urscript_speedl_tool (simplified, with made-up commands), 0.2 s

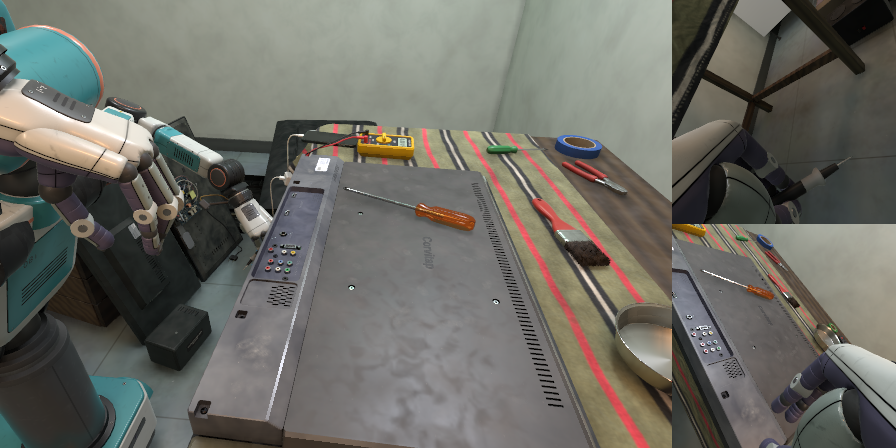R -176 208 295, 0 100 0, 94 0 35, 24, tips 15 28 122, 21 67 123, 4 68 123, -13 68 119, -27 69 108. L -181 674 880, 19 97 14, -59 0 81, 0, tips 15 -42 120, 20 -58 122, 4 -52 122, -12 -50 118, -28 -54 107. Camera 1193, 2 55 83, 100 -3 0

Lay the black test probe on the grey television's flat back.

right: speedl(in_tool([0.000, -0.001, 0.000, 0.00, 0.00, 0.00]), a=5)
right: rq_move(190)
right: set_thumb([0.000, 0.000, 0.000])
right: set_index([0.000, 0.000, 0.000])
right: set_middle([0.000, 0.000, 0.000])
right: set_ring([0.000, 0.000, 0.000])
right: set_little([0.000, 0.000, 0.000])
left: speedl(in_tool([-0.056, 0.022, -0.231, 0.02, 0.27, 0.02]), a=5)
left: rq_move(255)
left: set_thumb([0.000, 0.000, 0.000])
left: set_index([0.000, 0.000, 0.000])
left: set_middle([0.000, 0.000, 0.000])
left: set_ring([0.000, 0.000, 0.000])
left: set_little([0.000, 0.000, 0.000])
